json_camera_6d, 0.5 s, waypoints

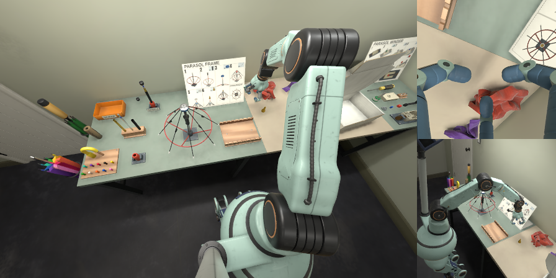R 275 -266 843, 1 32 95, -13 -94 32, 42, tips 0 -29 133, 25 14 132, -25 14 132. Base. Camera 774, 0 -46 -89
{"arm": {"position": [0.275, -0.266, 0.843], "rotation": [-0.991, 0.127, -0.035, -0.131, -0.938, 0.320], "gripper": 0.042, "thumb": [0.000, -0.029, 0.133], "index": [0.025, 0.014, 0.132], "middle": [-0.025, 0.014, 0.132]}, "base": [0.000, 0.000, 0.000]}

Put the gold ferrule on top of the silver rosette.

{"arm": {"position": [0.374, -0.235, 0.901], "rotation": [-1.000, -0.014, 0.010, 0.017, -0.886, 0.463], "gripper": 0.042, "thumb": [0.000, -0.029, 0.133], "index": [0.025, 0.014, 0.132], "middle": [-0.025, 0.014, 0.132]}, "base": [0.000, 0.000, 0.000]}
